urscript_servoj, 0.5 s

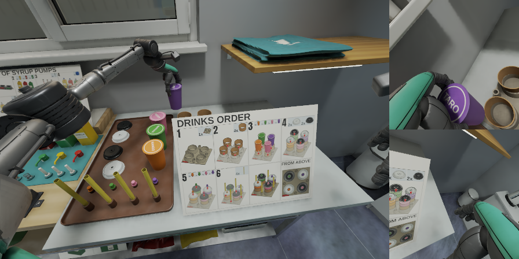R joints 77 77 -48 136 64 -102 76, 426 -284 234, 0 0 -100, 89 -46 0, 96, tips 15 -12 123, 21 106 124, 4 106 125, -13 107 122, -28 104 102. L joints 97 36 -73 49 76 -64 4, 730 298 203, 0 0 -100, -99 15 0, 63, tips 15 -8 124, 24 -87 126, 6 -86 125, -10 -42 56, -22 -41 52. Torso joints 223. Base. Camera 153 24 483, 73 23 -64, 27 -96 -4
servoj([1.3379, 1.3450, -0.8408, 2.3730, 1.1122, -1.7753, 1.3283]) # right
rq_move(0) # right
set_thumb([0.015, -0.012, 0.123]) # right
set_index([0.021, 0.106, 0.124]) # right
set_middle([0.004, 0.106, 0.125]) # right
set_ring([-0.013, 0.107, 0.122]) # right
set_little([-0.028, 0.104, 0.102]) # right
servoj([1.6939, 0.6235, -1.2791, 0.8582, 1.3320, -1.1166, 0.0686]) # left
rq_move(86) # left
set_thumb([0.015, -0.008, 0.124]) # left
set_index([0.024, -0.087, 0.126]) # left
set_middle([0.006, -0.086, 0.125]) # left
set_ring([-0.010, -0.042, 0.056]) # left
set_little([-0.022, -0.041, 0.052]) # left
set_torso([0.223])
set_base([0.000, 0.000, 0.0000])

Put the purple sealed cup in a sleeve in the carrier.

servoj([1.3352, 1.3475, -0.8420, 2.3747, 1.1111, -1.7718, 1.3294]) # right
servoj([1.7137, 0.3995, -1.3370, 0.8264, 1.2266, -1.1134, 0.3115]) # left
rq_move(125) # left
set_thumb([0.015, -0.023, 0.123]) # left
set_index([0.023, -0.079, 0.125]) # left
set_middle([0.006, -0.079, 0.124]) # left
set_ring([-0.010, -0.043, 0.055]) # left
set_little([-0.022, -0.042, 0.051]) # left
set_torso([0.224])
set_base([0.000, 0.000, 0.0004])
